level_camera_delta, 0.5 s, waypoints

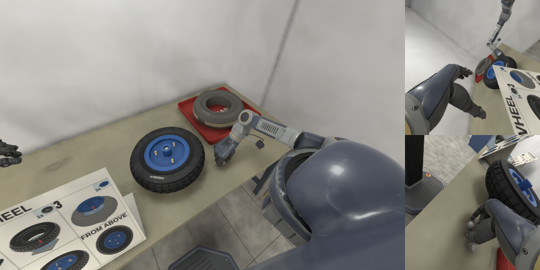R 100 635 400, 0 100 0, -85 0 -53, 18, tips 15 24 125, 15 70 125, 6 43 74, -10 40 66, -21 39 60. L -449 313 162, 25 86 45, -74 47 -48, 96, tips 15 12 123, 21 -105 125, 4 -106 125, -13 -107 122, -29 -105 102. Base. Camera 1454, 0 74 67, 100 0 0

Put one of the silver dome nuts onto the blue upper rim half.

R500500500500500500492t500506500i500496500m500500500r500500501l500500500 L501500499t500500500i500499500m500500501r500501500l500499500 B500500500
